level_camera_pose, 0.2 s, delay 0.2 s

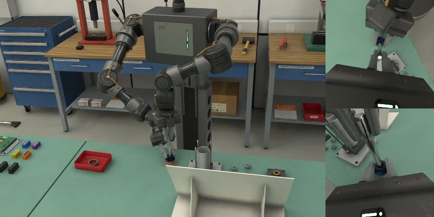R -27 973 1375, 31 50 -81, -93 0 -36, 30. L -27 877 1375, 0 100 -1, 91 0 41, 13. Camera 1018, -3 47 88, 100 6 0
R493743594531550419407500464030 L493719594500600499591500541013

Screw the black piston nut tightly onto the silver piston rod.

R493743594531550419407500464000 L493719594500600500520500598000
